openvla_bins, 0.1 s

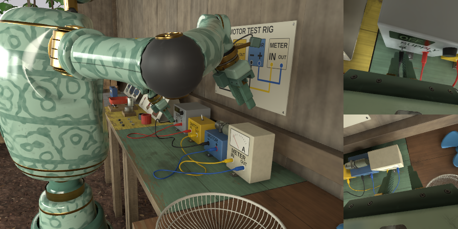R 198 -34 710, 48 78 40, 35 24 -90, 34. L -4 23 1292, 53 75 41, 36 24 -90, 10. Base. Camera 406, 0 -97 -26

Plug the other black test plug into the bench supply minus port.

128 128 128 128 128 128 79 129 128 128 128 128 128 1 128 128 128
